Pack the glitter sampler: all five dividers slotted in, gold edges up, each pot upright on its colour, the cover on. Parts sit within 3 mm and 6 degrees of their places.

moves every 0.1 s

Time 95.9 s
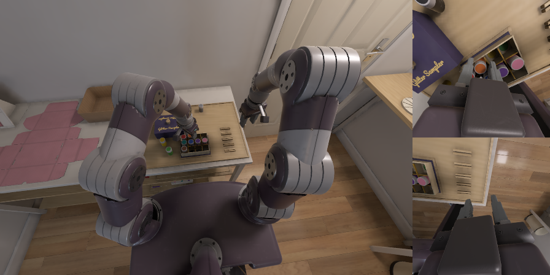C559 R548646358500600500591500541044e545542306 L480672359507599511578502438036e465559313

L487480497499495500500
L471480495497487501500
L457485494496482502500
L448491493495480502500
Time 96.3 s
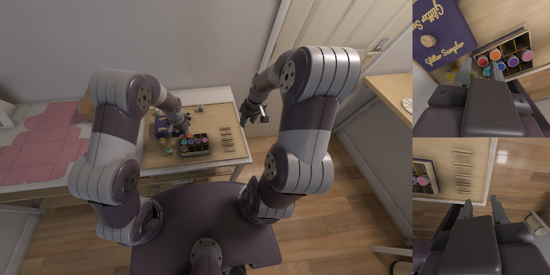C559 R548646358499600500591500541044e545542306 L466665357503600508589501454044e459554310

L445497492495480502500
L445501492495480502500
L453505493495482501500
L465508494496485501500
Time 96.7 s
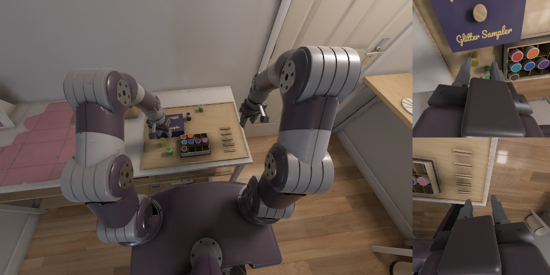C559 R548646358500600500591500541044e545542306 L446666355501600502598499480044e448553310

L479510496498491501500
L492511498499496501500
L499508499
hold
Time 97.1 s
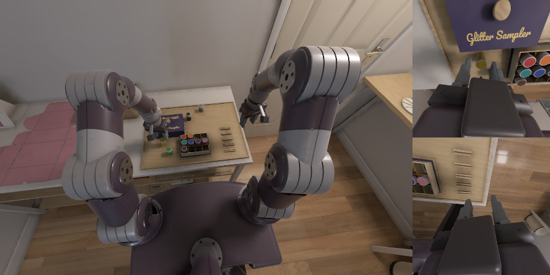C559 R548646358500600500591500541044e545542306 L442670354500600500599500486044e445556313

L500500499
hold
hold
L500505499
L501513500
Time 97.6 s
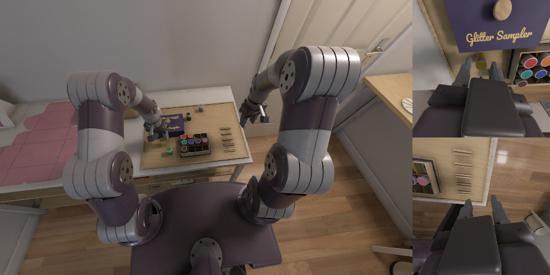C559 R548645358500600500591500541044e545542306 L442671354500600500599500486044e445557313

L502515500
L501511499
L500505498
hold
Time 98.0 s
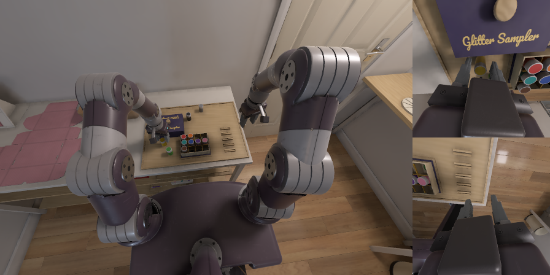C559 R548646358500600500591500541044e545542306 L443676354500600500599500486044e445560316

hold
L500499499501500500479
hold
hold
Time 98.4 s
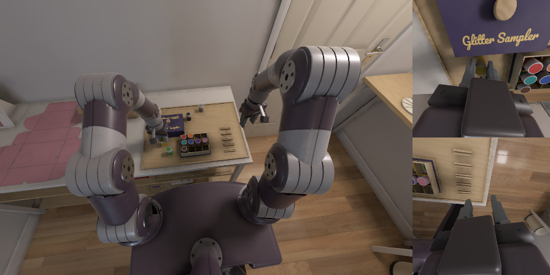C559 R548646358500600500591500541044e545542306 L443676354500600501599500486027e445560316

hold
L500496499
L501486499500500500496
L507475500500503500500
L522467502500508500500
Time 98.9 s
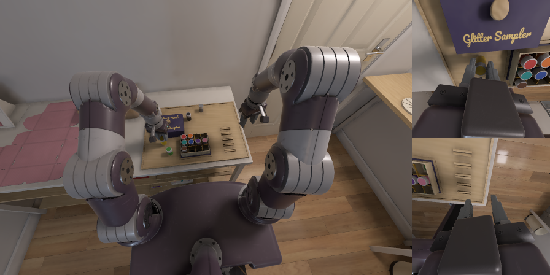C559 R548646358500600500591500541044e545542306 L444671354500600501599500484027e446556313

L537467503499513500500
L547472505499515500500
L552481506500516499500
L555488506500516499500
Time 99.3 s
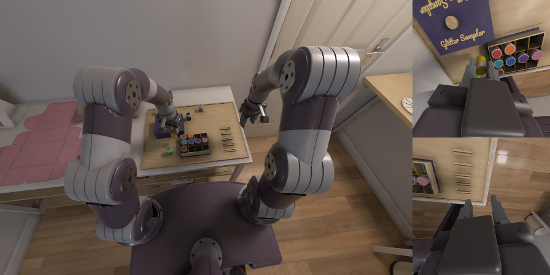C559 R548646358500600500591500541044e545542306 L462659357499600501593501464027e456551308

L555493506500517499500
L554496506500517499500
L547502505500515499500
L532509503500511500500
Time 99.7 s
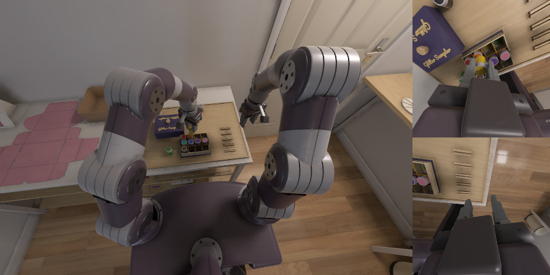C559 R548646358500600500591500541044e545542306 L484658359499600500582501443027e467554310

L517514501500507499500
L507516500
L501515500
L499508499
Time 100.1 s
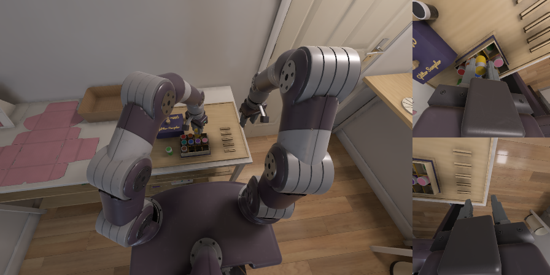C559 R548646358500600500591500541044e545542306 L489664360500600500578500438027e470559313

hold
hold
hold
L500501499
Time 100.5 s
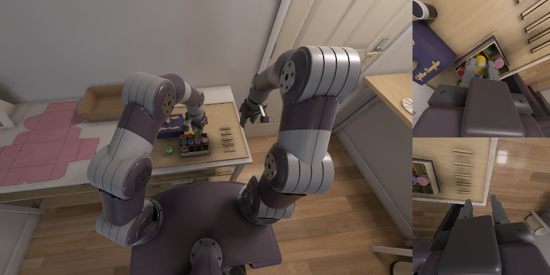C559 R548646358500600500591500541044e545542306 L489665360500600500579500438027e470559313

L500505500
L500517500
L500527499
L499522498
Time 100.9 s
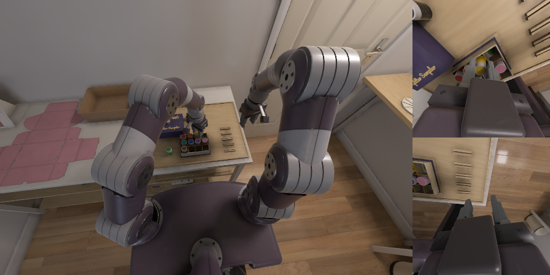C559 R548646358500600500591500541044e545542306 L489672360500600500579500438027e471563316

L499510499
hold
L500500499
hold
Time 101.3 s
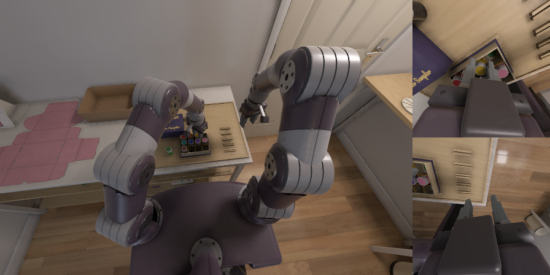C559 R548646358500600500591500541044e545542306 L489675360500600500579500438027e472565317

hold
L499500499500500500511
hold
hold
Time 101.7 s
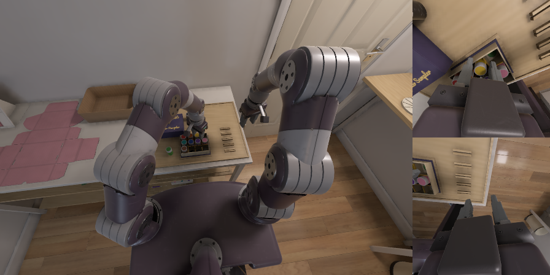C559 R548646358500600500591500541044e545542306 L489675360500600500579500438038e472565317

hold
L500498499
L500489499
L498480502501501500506
L491477516502504499500
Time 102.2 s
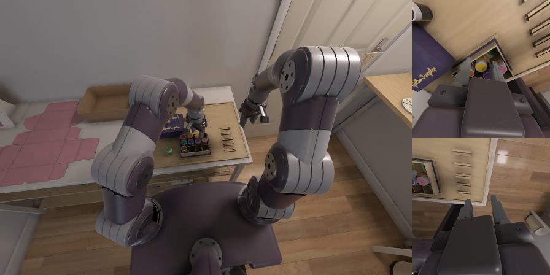C559 R548646358499600500591500541044e545542306 L488670361500600501578500437044e471563315

L484480530504507497500
L479486542505509496500
L476492548505510496500
L475497549505510495500
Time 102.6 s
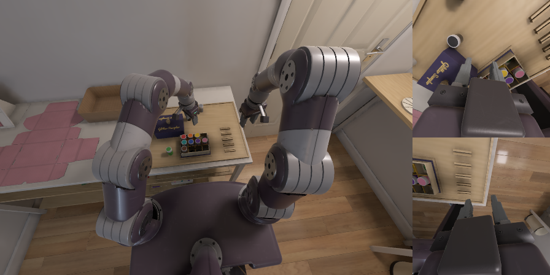C559 R548646358500600500591500541044e545542306 L480665380507600506569500427044e464565320

L476500547505509495500
L480504539505508496500
L486508528504507497500
L492511515503504498500
